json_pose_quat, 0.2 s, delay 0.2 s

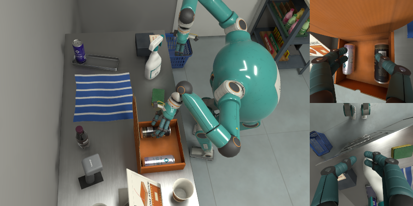R 370 36 176, 0 0 -100, 0 100 0, 17, tips 0 -20 144, 12 14 145, -12 14 145. L 393 505 148, 36 50 -79, 32 -86 -40, 66, tips 0 42 145, 12 -41 147, -12 -41 147. Base. Camera 343 1092 1307, 6 -53 -85, -97 -22 7
{"right": {"position": [0.370, 0.036, 0.176], "rotation": [0.000, 0.000, 1.000, 0.000], "gripper": 0.017, "thumb": [0.000, -0.020, 0.144], "index": [0.012, 0.014, 0.145], "middle": [-0.012, 0.014, 0.145]}, "left": {"position": [0.393, 0.505, 0.148], "rotation": [0.241, -0.938, -0.113, -0.222], "gripper": 0.066, "thumb": [0.000, 0.042, 0.145], "index": [0.012, -0.041, 0.147], "middle": [-0.012, -0.041, 0.147]}, "base": [0.000, 0.000, 0.000]}

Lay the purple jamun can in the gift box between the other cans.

{"right": {"gripper": 0.022, "thumb": [0.000, -0.020, 0.145], "index": [0.012, 0.019, 0.146], "middle": [-0.012, 0.019, 0.146]}, "left": {"position": [0.452, 0.410, 0.150], "rotation": [0.218, -0.936, -0.105, -0.254], "middle": [-0.012, -0.042, 0.147]}}
